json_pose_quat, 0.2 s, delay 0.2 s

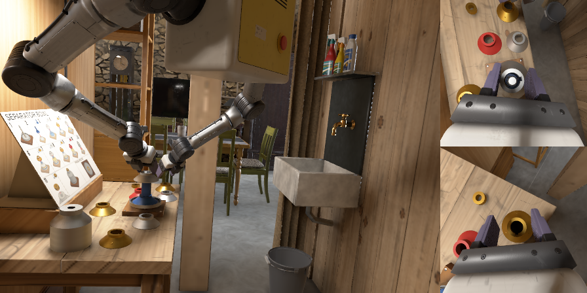R 525 -350 79, 68 -16 -72, -23 -97 0, 61. L 394 -115 156, 25 -68 -70, -94 -34 0, 45. Base. Camera -402 655 404, 54 -83 -14, -83 -55 7
{"right": {"position": [0.525, -0.350, 0.079], "rotation": [0.043, 0.921, -0.107, 0.372], "gripper": 0.061}, "left": {"position": [0.394, -0.115, 0.156], "rotation": [0.224, 0.755, -0.527, 0.320], "gripper": 0.045}, "base": [0.000, 0.000, 0.000]}

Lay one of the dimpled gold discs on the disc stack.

{"right": {"position": [0.523, -0.349, 0.064]}, "left": {"position": [0.394, -0.114, 0.148], "rotation": [0.223, 0.755, -0.526, 0.320], "gripper": 0.036}}
